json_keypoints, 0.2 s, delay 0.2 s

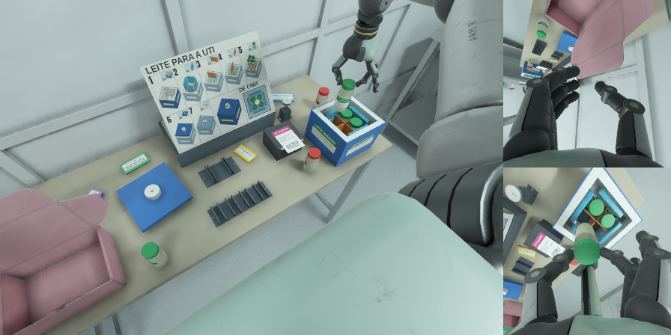R 522 -659 293, -5 -4 -100, -71 -71 6, 37, tips 0 -29 145, 23 78 145, 0 26 146, -23 78 145. L 460 442 413, 44 -56 -70, 79 62 0, 24, tips 0 21 145, 23 -20 147, 0 -20 147, -23 -20 147. Base. Camera 115 -38 785, 48 -30 -82, -53 -85 0
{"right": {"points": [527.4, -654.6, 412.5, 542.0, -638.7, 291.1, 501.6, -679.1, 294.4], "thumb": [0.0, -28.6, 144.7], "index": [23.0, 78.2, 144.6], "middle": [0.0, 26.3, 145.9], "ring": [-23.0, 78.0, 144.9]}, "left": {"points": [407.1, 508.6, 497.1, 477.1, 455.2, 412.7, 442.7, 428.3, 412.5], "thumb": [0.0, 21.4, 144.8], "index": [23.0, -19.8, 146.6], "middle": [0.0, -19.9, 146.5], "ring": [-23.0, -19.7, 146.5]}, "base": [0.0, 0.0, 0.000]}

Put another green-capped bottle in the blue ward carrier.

{"right": {"points": [528.4, -663.8, 396.7, 538.4, -654.1, 275.6, 507.7, -683.8, 278.2], "thumb": [0.0, -18.4, 141.8], "index": [23.0, 78.5, 144.6], "middle": [0.0, 11.1, 141.8], "ring": [-23.0, 77.5, 145.4]}, "left": {"points": [407.1, 508.7, 497.1, 476.9, 455.2, 412.6, 442.7, 428.5, 412.4], "thumb": [0.0, 21.5, 144.8], "index": [23.0, -19.7, 146.5], "middle": [0.0, -19.7, 146.5], "ring": [-23.0, -19.8, 146.5]}, "base": [0.0, -0.1, 0.000]}
